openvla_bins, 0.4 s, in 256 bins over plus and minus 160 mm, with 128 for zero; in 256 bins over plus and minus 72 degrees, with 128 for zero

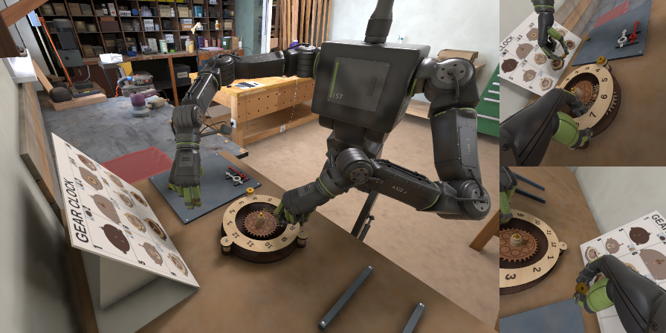R -147 91 636, -1 84 55, 4 55 -84, 17, tips 15 30 124, 23 61 125, 6 63 125, -10 42 56, -22 41 51. L 118 149 632, -4 84 54, 100 6 -2, 26, tips 15 -27 124, 23 -67 125, 6 -68 125, -10 -43 56, -22 -42 51. Base. Camera 1362, 2 -84 -54

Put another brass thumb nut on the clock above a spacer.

176 158 83 128 112 118 5 128 128 128 128 128 128 128 128 128 128 128 128 128 128 128 128 128 128 128 128 128 29 128 128 128 128 128 128 128 128 128 128 128 128 128 128 128 128 128 128
